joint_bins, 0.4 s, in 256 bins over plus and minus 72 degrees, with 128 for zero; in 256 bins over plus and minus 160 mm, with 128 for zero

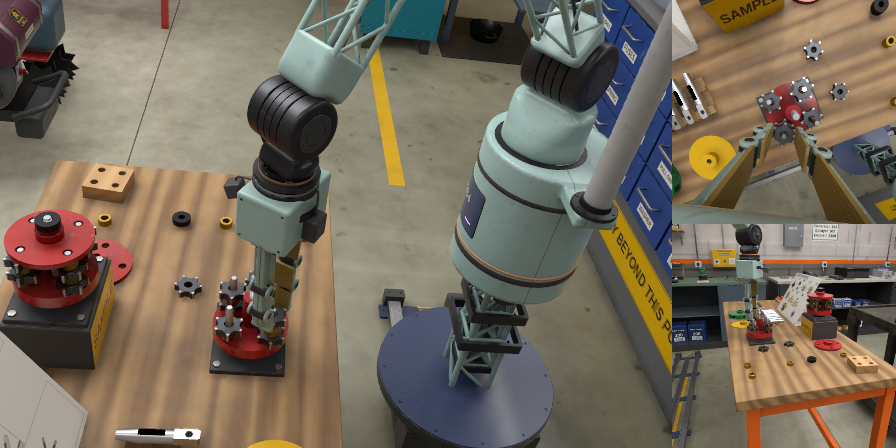R joints -41 38 109 0 34 72, 578 481 120, 0 -1 -100, -50 -87 1, 42. Torso joints 164. Camera 615 1255 924, -11 -77 -63, -99 4 13

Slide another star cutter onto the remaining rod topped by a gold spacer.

128 130 129 128 126 128 47 128
